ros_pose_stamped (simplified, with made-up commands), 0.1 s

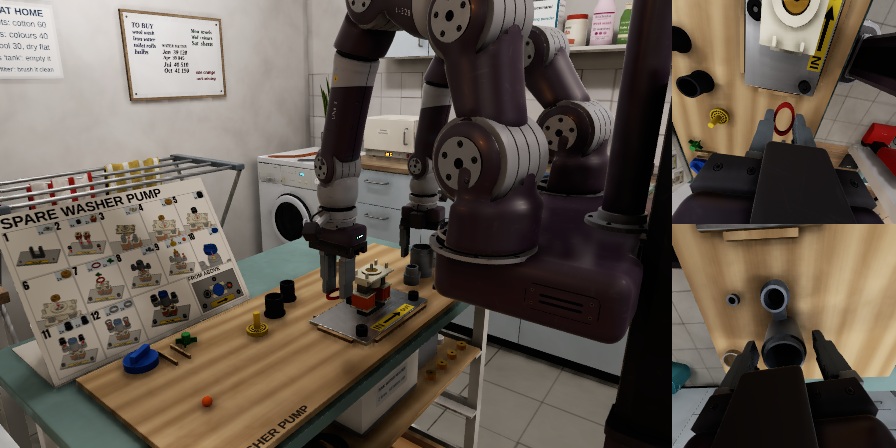R 385 -250 64, -1 0 -100, 99 15 -1, 78. L 350 121 117, 1 1 -100, -100 0 -1, 29. Base. Camera -159 744 482, 61 -74 -29, -77 -63 -1
right_pose: {position: {x: 0.3855, y: -0.2500, z: 0.0639}, orientation: {x: -0.653, y: -0.757, z: 0.002, w: 0.002}}
right_gripper: {position: 0.0777}
left_pose: {position: {x: 0.3501, y: 0.1211, z: 0.1173}, orientation: {x: -0.708, y: 0.706, z: 0.001, w: 0.005}}
left_gripper: {position: 0.0285}
base: {forward: 0.0000, left: 0.0000, turn_left: 0.000}

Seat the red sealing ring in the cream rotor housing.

right_pose: {position: {x: 0.3856, y: -0.2499, z: 0.0644}, orientation: {x: -0.653, y: -0.757, z: 0.002, w: 0.002}}
left_pose: {position: {x: 0.3547, y: 0.0822, z: 0.1487}, orientation: {x: -0.708, y: 0.707, z: 0.001, w: -0.001}}
left_gripper: {position: 0.0264}
base: {forward: -0.0001, left: 0.0001, turn_left: 0.000}
